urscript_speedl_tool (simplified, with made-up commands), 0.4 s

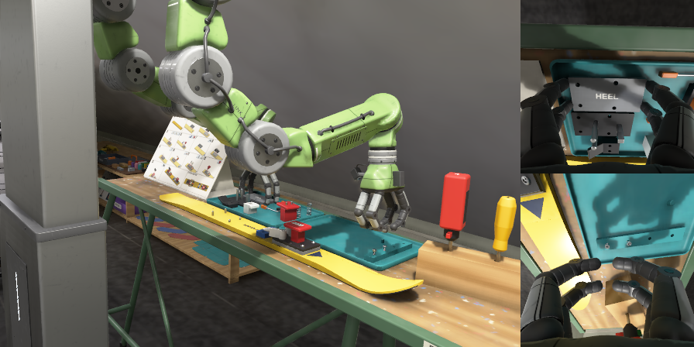R 281 315 952, 7 99 -12, 83 1 56, 14, tips 18 -15 130, 18 15 130, -18 14 130, -18 -15 130. L 10 373 1441, 0 100 0, 65 0 -76, 109, tips 18 63 147, 18 -62 147, -18 -62 146, -18 61 146. Base. Camera 1249, 1 20 98, 100 -4 0

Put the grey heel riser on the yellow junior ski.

right: speedl(in_tool([0.000, 0.000, 0.000, 0.00, 0.00, 0.00]), a=5)
right: rq_move(226)
right: set_thumb([0.000, 0.000, 0.000])
right: set_index([0.000, 0.000, 0.000])
right: set_middle([0.000, 0.000, 0.000])
right: set_ring([0.000, 0.000, 0.000])
left: speedl(in_tool([-0.001, 0.001, -0.009, 0.00, 0.00, 0.00]), a=5)
left: rq_move(70)
left: set_thumb([0.000, -0.015, 0.002])
left: set_index([0.000, 0.025, 0.001])
left: set_middle([0.000, 0.011, 0.004])
left: set_ring([0.000, -0.013, 0.003])
set_base([0.000, 0.000, 0.000])
